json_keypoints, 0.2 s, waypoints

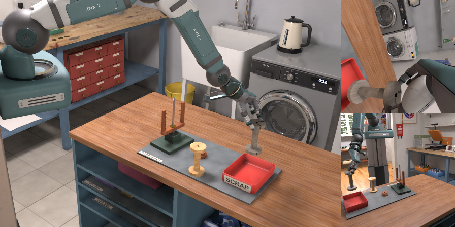R 742 -149 232, 23 -50 -83, 90 43 0, 33, tips 15 13 125, 15 79 125, 6 45 63. Camera -129 -1059 867, 45 77 -45, 87 -49 3
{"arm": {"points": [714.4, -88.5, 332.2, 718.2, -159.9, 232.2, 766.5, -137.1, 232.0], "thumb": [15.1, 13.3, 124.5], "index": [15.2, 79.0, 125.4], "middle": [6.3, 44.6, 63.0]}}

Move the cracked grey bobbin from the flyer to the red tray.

{"arm": {"points": [713.7, -88.7, 296.0, 725.2, -156.8, 196.0, 759.9, -140.1, 196.1], "thumb": [16.2, 37.8, 120.2], "index": [17.3, 54.1, 120.4], "middle": [6.3, 44.6, 62.9]}}
